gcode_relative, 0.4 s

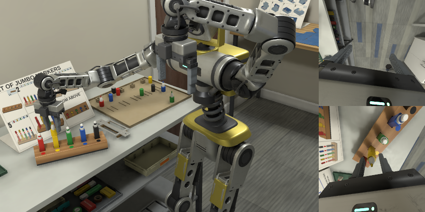R 526 -376 136, 0 0 -100, -54 84 0, 40. L 389 259 516, 0 0 -100, 0 100 0, 110. Base. Camera 971 969 935, -52 -71 -47, -79 61 -4

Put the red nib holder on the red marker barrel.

T1 G91 G1 X-42.3 Y-30.9 Z35.3 A-0.1 B-0.2 C16.5 S41.2
